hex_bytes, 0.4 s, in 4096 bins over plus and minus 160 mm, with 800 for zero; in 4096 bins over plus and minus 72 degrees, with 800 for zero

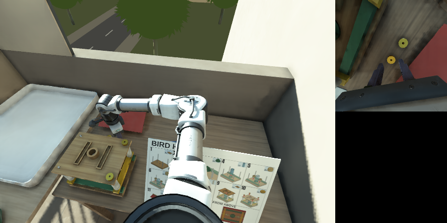R -253 666 456, 0 100 0, -56 0 83, 42. Base. Camera 712, 0 73 68, 100 0 0

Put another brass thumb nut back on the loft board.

8167FF8068008008009F0800800800
